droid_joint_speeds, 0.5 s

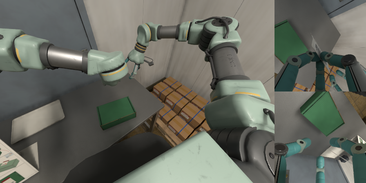R joints 109 42 -115 85 -75 78 79, 557 -197 337, 0 43 -90, -34 85 40, 44, tips 0 -30 147, 26 15 147, -26 15 147. L joints 111 1 -102 111 -148 105 80, 510 -72 382, 68 1 -73, 73 1 68, 0, tips 0 8 144, 5 -3 143, -6 -4 143. Torso joints 485. Base. Camera 99 -36 718, 60 -28 -75, -42 -91 0

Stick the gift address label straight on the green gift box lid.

[-0.03, 0.00, 0.00, 0.00, -0.01, -0.03, 0.01, 0.69, 0.000, 0.000, 0.000, 0.000, 0.000, 0.000, 0.000, 0.000, 0.000, -0.02, -0.01, -0.02, 0.01, -0.02, 0.00, 0.03, 1.00, 0.000, 0.000, 0.000, 0.000, 0.000, 0.000, 0.000, 0.000, 0.000, -0.088, 0.000, 0.000, 0.000]
